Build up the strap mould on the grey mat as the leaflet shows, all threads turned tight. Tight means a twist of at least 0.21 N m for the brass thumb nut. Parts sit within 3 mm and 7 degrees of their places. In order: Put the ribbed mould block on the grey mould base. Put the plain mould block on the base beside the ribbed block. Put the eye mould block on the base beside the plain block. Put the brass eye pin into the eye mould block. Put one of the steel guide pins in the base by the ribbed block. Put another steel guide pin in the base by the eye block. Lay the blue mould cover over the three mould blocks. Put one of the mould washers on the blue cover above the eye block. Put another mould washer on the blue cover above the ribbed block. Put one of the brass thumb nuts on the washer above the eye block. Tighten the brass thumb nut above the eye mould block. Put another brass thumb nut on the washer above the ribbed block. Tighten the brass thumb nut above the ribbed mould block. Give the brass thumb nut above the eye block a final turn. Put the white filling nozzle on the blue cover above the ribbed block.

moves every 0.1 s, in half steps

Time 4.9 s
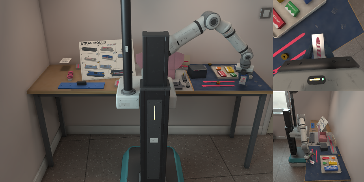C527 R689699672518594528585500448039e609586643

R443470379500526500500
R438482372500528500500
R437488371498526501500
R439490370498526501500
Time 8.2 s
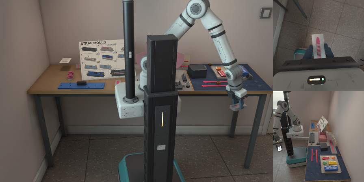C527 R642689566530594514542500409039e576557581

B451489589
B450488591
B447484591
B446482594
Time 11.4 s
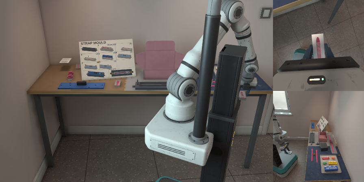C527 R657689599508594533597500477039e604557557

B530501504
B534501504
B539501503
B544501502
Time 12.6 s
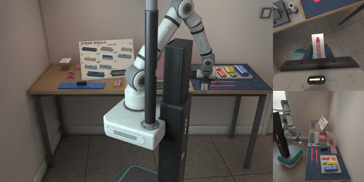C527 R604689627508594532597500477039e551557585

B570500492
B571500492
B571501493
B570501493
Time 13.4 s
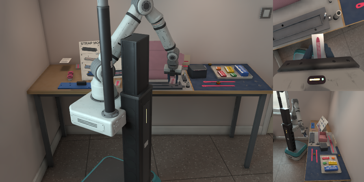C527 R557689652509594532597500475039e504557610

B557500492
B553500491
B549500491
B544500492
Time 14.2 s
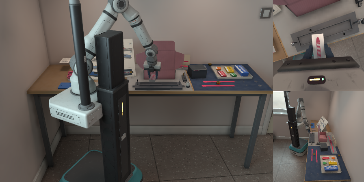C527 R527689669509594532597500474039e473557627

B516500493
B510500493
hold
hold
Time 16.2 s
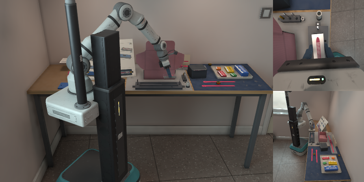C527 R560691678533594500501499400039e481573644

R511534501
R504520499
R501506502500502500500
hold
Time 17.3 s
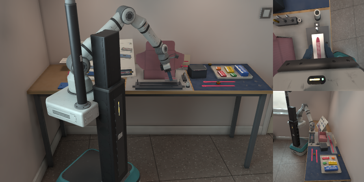C527 R561697678533594499496500400039e484577645

R498508501500498500500
R498508501
R498508501
R500508500
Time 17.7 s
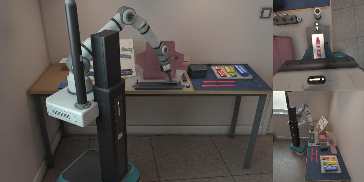C527 R561699679533594499497500400039e485578646

R500508500
R500508500
R498508501
R497508500
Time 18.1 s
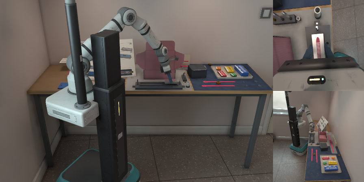C527 R561701679533594499497500400039e485579646

R497508500
R500508500
R500506500
R500506500
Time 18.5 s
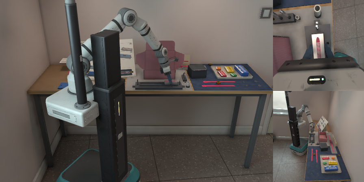C527 R561702679533594499497500400039e486580647

R500506500
R500506500
R500506500
R500506500
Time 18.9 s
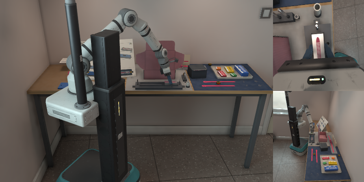C527 R561704679533594499497500400039e486581647

R500504500
R500502500
hold
hold
R497500500500500500511
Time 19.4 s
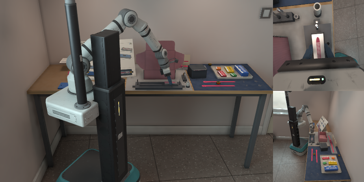C527 R561705679533594499497500400039e487582647

hold
hold
R500500500
hold
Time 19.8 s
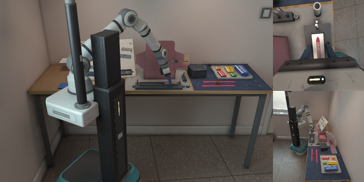C527 R561705679533594499497500400050e487582647

hold
R493466501
R480434504
R441420509500496500500
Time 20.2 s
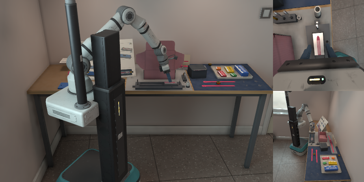C527 R559697679534594499497500400050e484577646

R399440515500490500500
R371460519502482499500
R363472521503474500500
R360478521503470500500
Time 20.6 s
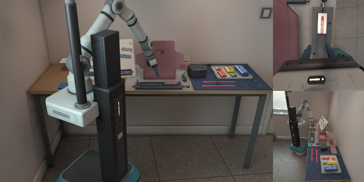C527 R534689683534594505511501401050e469563645

R360480521503470500500
R358482522503470500500
R358482522503470500500
R360480523503470500500
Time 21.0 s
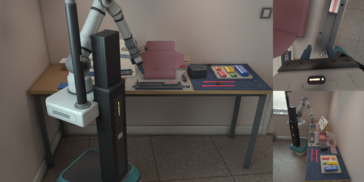C527 R506685688533594513531503405050e453553643

R359478526504470502500
R360478531504470502500
R360478533504468502500
R361476538504468502500
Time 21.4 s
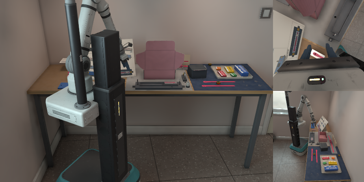C527 R478680694529593522550505414050e438547640

R363474541504470502500
R365472542504470502500
R362472542504470502500
R362472542504468502500
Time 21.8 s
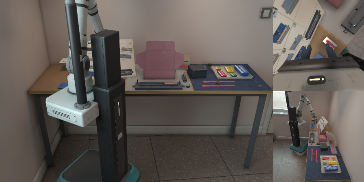C527 R455674701524593529565507424050e425543635

R362474542503468503500
R363474544503468503500
R363472544503470503500
R363472546504470502500
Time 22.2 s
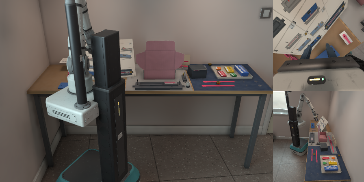C527 R428669710516592535579509439050e416541632

R364474551503468503500
R364476558504468505500
R367478564504470505500
R369480570503470503500
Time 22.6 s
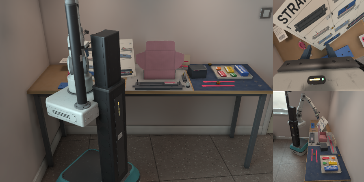C527 R398663722506592540591511459050e409542635

R373482575503468503500
R372482577503468503500
R374482576504468505500
R372480577502470506500
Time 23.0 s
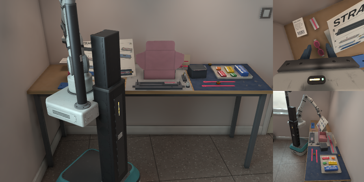C527 R374660737496591541597513480050e401546644

R374482576501470504500
R374490576503468503500
R380506571504470505500
R406536555502472506500
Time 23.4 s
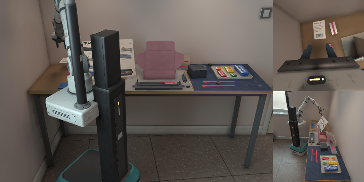C527 R350659752486590540599516499050e392554655

R438564537501478504500
R471570518501486502500
R489558506
R500534500
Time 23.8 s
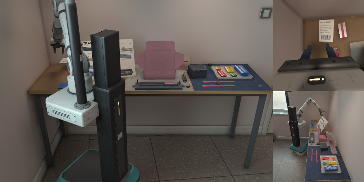C527 R344670755482590539598516508050e387562664

R502518499
hold
hold
hold
R525512516495498497500
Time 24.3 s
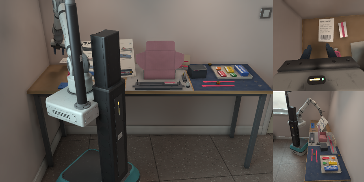C527 R344672755482590540598517508050e386563665

R552524533490494490500
R580536551483492483500
R591540558481492479500
R596544559480492478500
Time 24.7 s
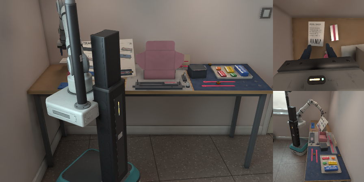C527 R358678763489595530599508511050e390570674

R595546557480490478500
R575556545484492480500
R549566532487494484500
R523564515492496491500
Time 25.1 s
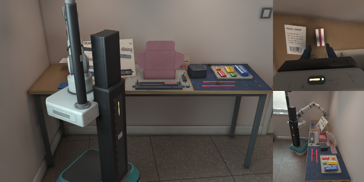C527 R373690772501598517599497516050e393583686

R506548508
R501528502
R498514501502500499500
hold
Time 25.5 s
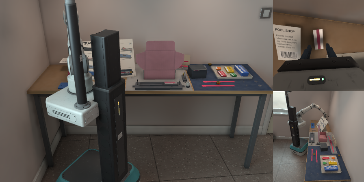C527 R374697773502599516598495517050e393588689

hold
hold
hold
R501526504499500498500
R501550507495502497500
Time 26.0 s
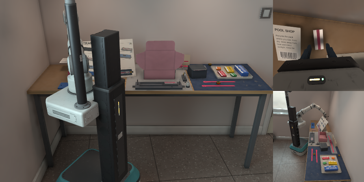C527 R374698774503599516598494517050e392589690

R503560507495502497500
R502544506
R503528503
R500518503
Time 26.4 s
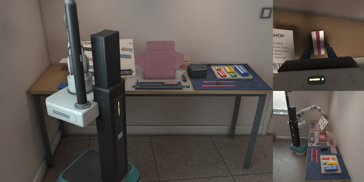C527 R374708775504599514598493517050e391596693

R501510502499500498500
hold
R500500500
hold
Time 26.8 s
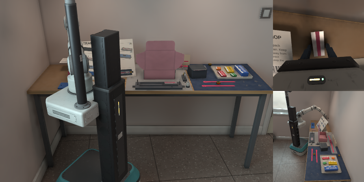C527 R375709775505599513598493517050e391598694

hold
hold
R500498500500500500479
hold
hold
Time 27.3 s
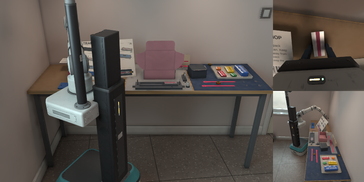C527 R374709775505599513598493517047e391598694

hold
hold
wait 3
R499464496
R497428484
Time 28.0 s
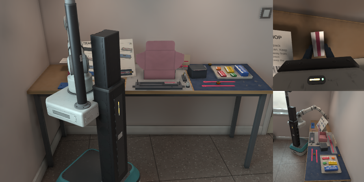C527 R374708775505599513598493517040e391597693

R492402452501502502500
R488410415500508500500
R482430386500518500500
R480450367500528500500
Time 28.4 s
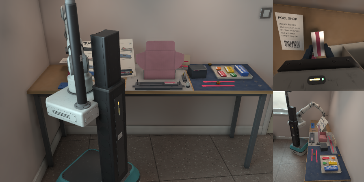C527 R372692764505599514599493513040e391577681

R479466360498532501500
R481470359498534501500
R489472359498534501500
R504474361498534501500
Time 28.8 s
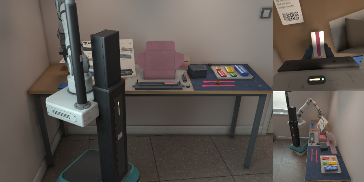C527 R368685737507599513599494492040e389561665

R537480370498534501500
R572488385500534500500
R605498410500536500500
R621504430498536501500
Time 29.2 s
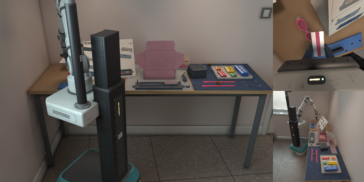C527 R379682710509599511594495466040e396551651

R633506444498534501500
R635506448500534500500
R635506448502534499500
R635508448500534500500
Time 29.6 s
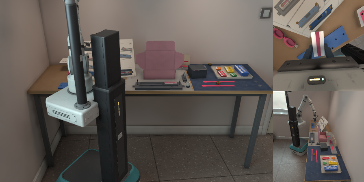C527 R406683699510599509583496445040e408546645

R633508449500534500500
R636508449500534500500
R635506448502534499500
R636506449502534499500
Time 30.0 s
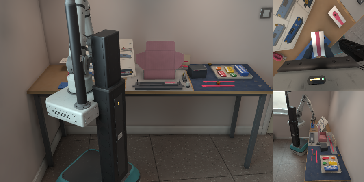C527 R429685690510599507571497429040e420544642

R635506450502534499500
R635508450500534500500
R636508449500534500500
R638506451502534499500
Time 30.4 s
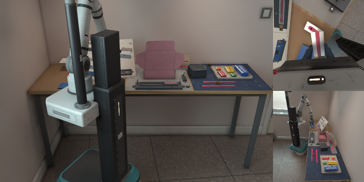C527 R458687678511599505550499413040e433545639

R639506455500534497500
R640506467500534497500
R644508484500534500500
R645508498500534500500
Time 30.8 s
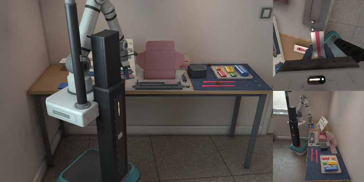C527 R485688670512599503528499404040e447548637

R646506516502534499500
R643506528500532497500
R643506537502532499500
R640510536502530499500
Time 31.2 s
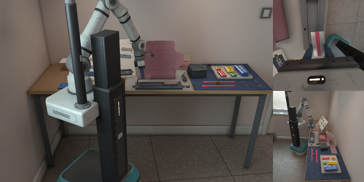C527 R513690674512599500506499400040e462557640

R629514532502520499500
R609522527
R572530519
R537536511
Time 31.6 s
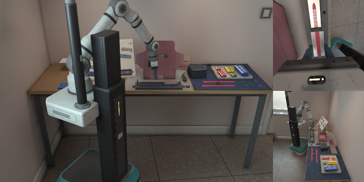C527 R534693678512599500497500400040e475567644

R514528504
R505516503
hold
hold
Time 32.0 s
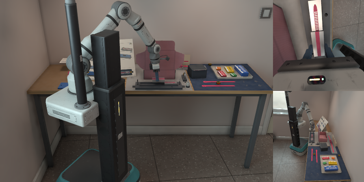C527 R537698679513599500497500400040e477571646

hold
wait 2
R500500500497500500500
R502502499493500501500
R500504500490500500500
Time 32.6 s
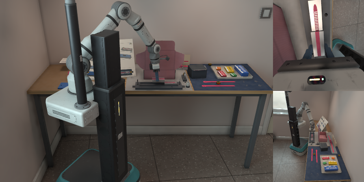C527 R537698679513599498497498400040e477571646

R500504500490500500500
R499504498493500501500
R500506500496500501500
R499508498
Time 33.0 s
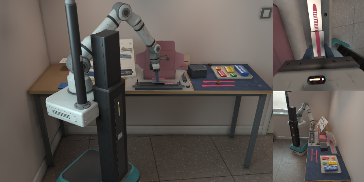C527 R537699679512599493497493400040e478573648

R498506501
R500506500
R500506500
R500506500
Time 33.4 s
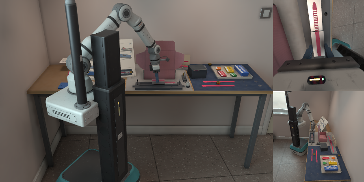C527 R537701679512599492497493400040e479574649

R500504500
R500506500
R503506500
R503506500
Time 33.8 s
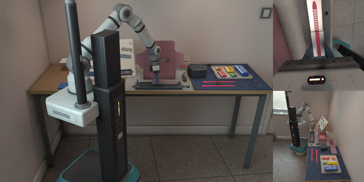C527 R537703679512599492497493400040e479575649

R500506500
R500508500
R500508500
R500506500
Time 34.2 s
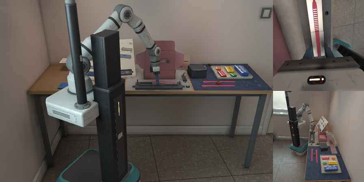C527 R537704679512599492497493400040e480576649

R500506500
R500504500
R500502500
hold
hold
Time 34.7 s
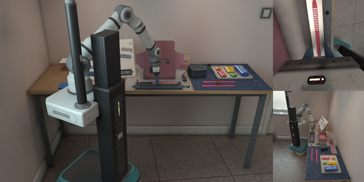C527 R537705679512599493497493400040e480576650

R500502500500500500511
hold
hold
hold
hold
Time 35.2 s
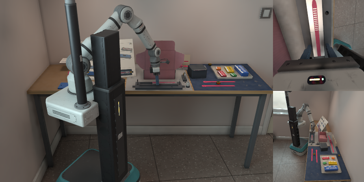C527 R537705679512599493497493400050e480576650

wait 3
R496468501
R486438501498506501500
R456430500502528506500
R421452497504552515507
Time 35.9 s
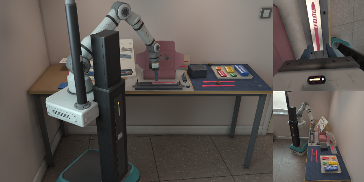C527 R535698679511599492495493400051e476570647

R399474499507564518500
R393488501508568517500
R392496503510568515500
R392496503513568516500
